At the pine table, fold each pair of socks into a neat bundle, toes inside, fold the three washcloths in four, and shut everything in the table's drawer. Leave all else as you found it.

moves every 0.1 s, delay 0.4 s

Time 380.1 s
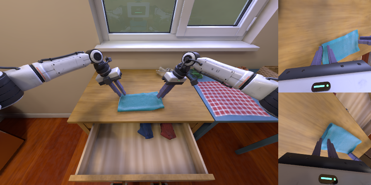C545 R532611352462593500416466459022e599549290 L472610355537593500593463500022e405542294 E500545

R507484496497508494504 L491486494500500506504
R506485493497508493500 L492487492500500507500
R506486491497508493500 L495488490500500507500
R503490490498509493500 L497491489500500507500
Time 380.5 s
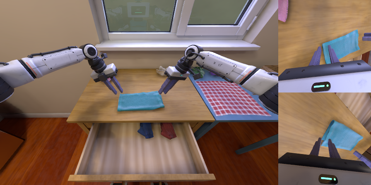C545 R535606356464593500413466464031e598546291 L467605355536593500593464500031e402538293 E500545

R501494489498509493504 L498495489500500507504
R499497489498508493500 L501498489499500507500
R497498489498507494500 L503498489499500506500
R495499489499507495500 L505498489500500506500
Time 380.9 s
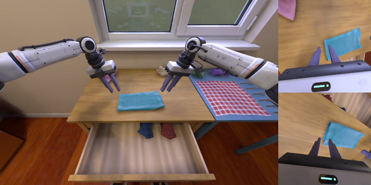C545 R538599353473596500406474476035e598541291 L464599352527596500596473500035e401533292 E500545

R495499489499507495503 L504499489500500505503
R495499489499505496500 L505499490500500504500
R495499491499504497500 L505500492500500503500
R496500493499503497500 L505500494500501503500
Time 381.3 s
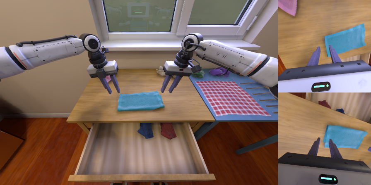C545 R538597348483599500402483489039e598538291 L464597347517599500599483500039e402530292 E500545

R497500495499502498500 L503500495
R498500498
L500500500
hold
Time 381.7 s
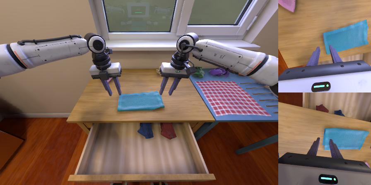C545 R536597344489599501401489498042e597536292 L466597343510599500599490500042e403528293 E500545

hold
hold
hold
R497501508
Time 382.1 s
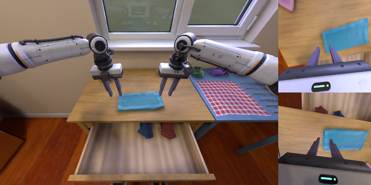C545 R535597343491600500400491500042e596536292 L467597342509600500600491499042e404527293 E500545

R495502516500498500496
R493505521500497499500
R493507524500497499493
R493510524501497499500
R493512523501496500500
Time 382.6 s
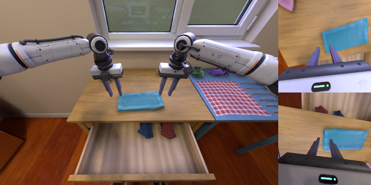C545 R534597344491600500400491500042e595536293 L467597342509600500600491499042e404527293 E500545

R493514520501496500497
R494515517501497499500
R495518514501498499500
R496519511
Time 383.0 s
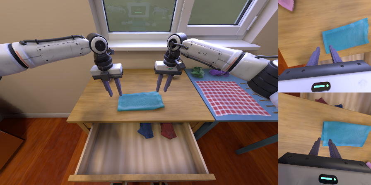C545 R531600354492600499400492495035e585537297 L467597342509600500600491499042e404527293 E500545

R497519508
R498516505
R498509503
R499503501
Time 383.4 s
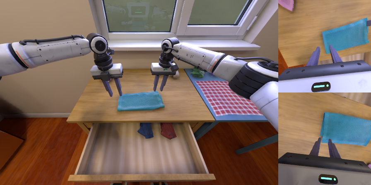C545 R529607362493600499401493490032e575540300 L467597342509600500600491499042e404527293 E500545

R500501500500500500497
R500500500500500500496
R500500500500500500509
hold
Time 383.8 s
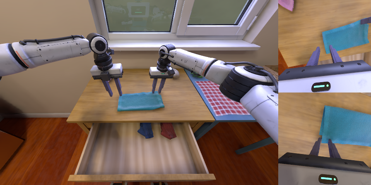C545 R528614364493600499401493490032e571543300 L467597342509600500600491499042e404527293 E500545

hold
hold
R500501500
R500502500
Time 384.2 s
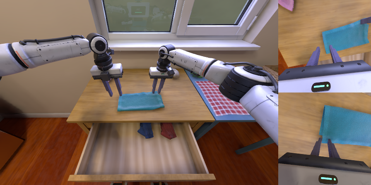C545 R527614364493600499401493490028e571543300 L467597342509600500600491499042e404528293 E500545

hold
R500501500
R500502500
R500502500500500500494
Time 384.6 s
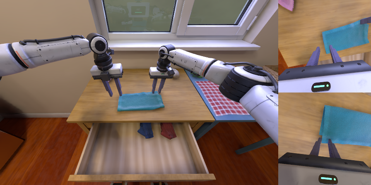C545 R528614364493600499401493490031e571543300 L467597342509600500600491499042e404528293 E500545

hold
R500501500500500500494
R500502500
hold
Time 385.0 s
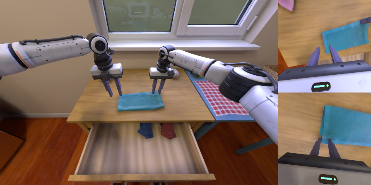C545 R528615364493600499401493490031e571543300 L467597342509600500600491499042e404528293 E500545

R500502500
R500502500500500500494
R500503500
hold
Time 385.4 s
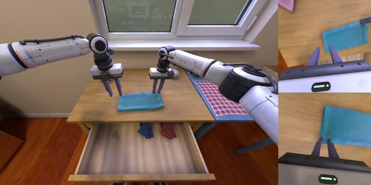C545 R528615364493600499401493490025e571544300 L467597342509600500600491499042e404528293 E500545

hold
R501503500500500500495
hold
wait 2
R502503500500500499495
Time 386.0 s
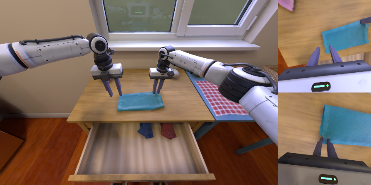C545 R527615364493600499401493490019e571544300 L467597342509600500600491499042e404528293 E500545

hold
hold
hold
R502503500499500499497
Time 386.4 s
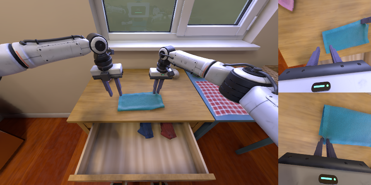C545 R527615364492600500401492490010e572544300 L467597342509600500600491499042e404528293 E500545

hold
hold
R502502500
hold
R502503500500501499490
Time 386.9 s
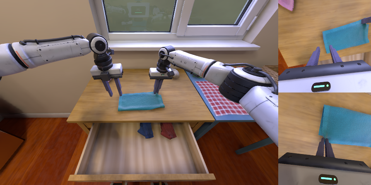C545 R527615364492600499401492490006e571544301 L467597342509600500600491499042e404528293 E500545

hold
R501502500500500500500
hold
R501503500
hold
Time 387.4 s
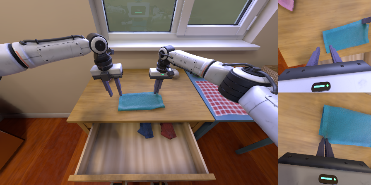C545 R527615364493600499401493490004e571544300 L467597342509600500600491499042e404528293 E500545

hold
R500497499501500501500
R500494498502501502500
R500491497502502503500
R499488495502502503500
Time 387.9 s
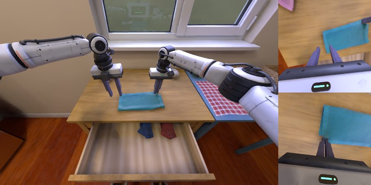C545 R527615364492600499401492490004e571544300 L467597342509600500600491499042e404528293 E500545

R499487494503502503500
R498487494503502504500
R497487494502501505500
R497487493502502505500
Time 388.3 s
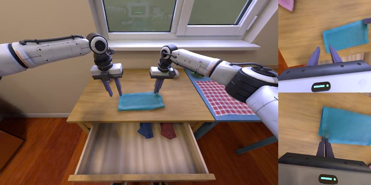C545 R527612363489599502401490492004e576543300 L467597342509600500600491499042e404528293 E500545

R497487492503502505500
R497487491503502505500
R497487490503502505500
R496488490503502504500
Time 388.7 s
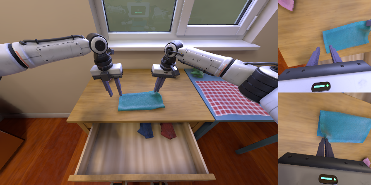C545 R526606360484598507401484494004e584541297 L467597342509600500600491499042e404528293 E500545

R496489489504501502500
R496490487504500501500
R495490484503500501500
R495489483503500500500
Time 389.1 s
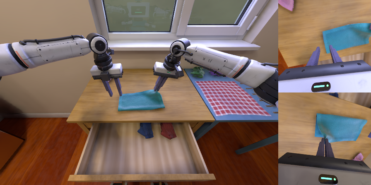C545 R525600356478597513403478496004e592540294 L467597342509600500600491499042e404528293 E500545

R494490483503500500500
R493492483503500500500
R493494482503500500500
R493497481503500500500
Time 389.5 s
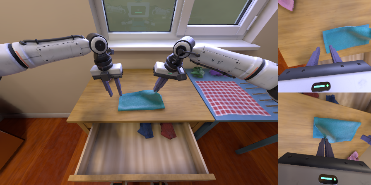C545 R523596350476595519403477496004e597539291 L467597342509600500600491499042e404528293 E500545

R491500480504500501500
R489501478503499501500
R491503480502499500500
R493504486502500500500
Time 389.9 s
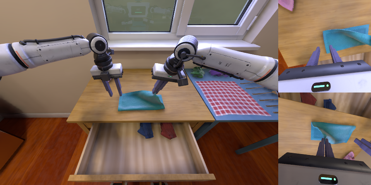C545 R520592342477594524403478495004e600537290 L467597342509600500600491499042e404528293 E500545

R497504495499500500500
R503504504496500500500
R508504512495500501500
R511504518495500501500
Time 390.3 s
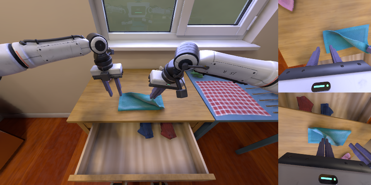C545 R516593333477593529403478493004e602538289 L467597342509600500600491499042e404528293 E500545

R512505520495500500500
R512505520496500500500
R510506518496500500500
R508507516495500500500
